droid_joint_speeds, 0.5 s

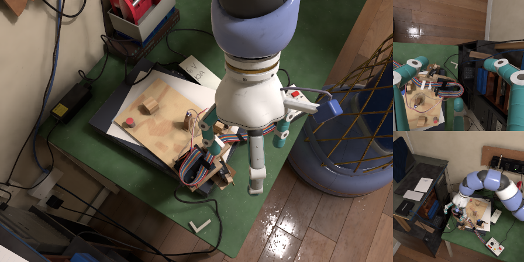R joints 17 24 -34 13 -4 -39 26, 736 273 1076, 2 40 -92, 94 30 15, 94, tips 0 -60 146, 46 26 147, -45 26 147. Torso joints 547. Camera 836 394 1491, -8 -40 -91, -97 24 -2

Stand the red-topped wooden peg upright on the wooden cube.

[0.06, -0.05, 0.07, 0.04, -0.28, 0.03, 0.17, 0.61, 0.000, 0.032, 0.000, -0.030, -0.018, 0.000, 0.030, -0.017, 0.000, 0.000]
